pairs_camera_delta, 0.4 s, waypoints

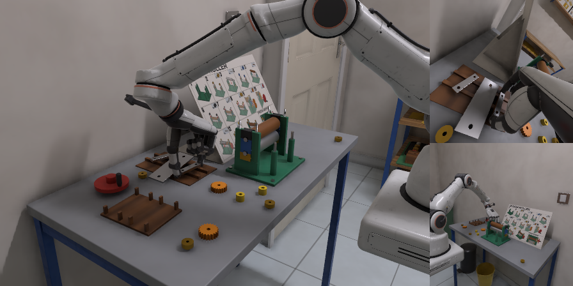R -72 65 1082, 0 93 37, 65 -28 71, 46, tips 21 19 176, 22 111 178, 9 62 92, -14 58 82, -30 58 75. Base. Camera 496, 1 -93 -38

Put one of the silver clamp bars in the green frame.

position x=+0 y=-7 z=-3 grip=-14 thumb thumb_x=+1 thumb_y=+14 thumb_z=-1 index index_x=+1 index_y=-13 index_z=-1 middle middle_x=+0 middle_y=+3 middle_z=-3 ring ring_x=+0 ring_y=+2 ring_z=-3 little little_x=+0 little_y=+2 little_z=-2 | base forward=+0 left=+0 turn_left=+0.0
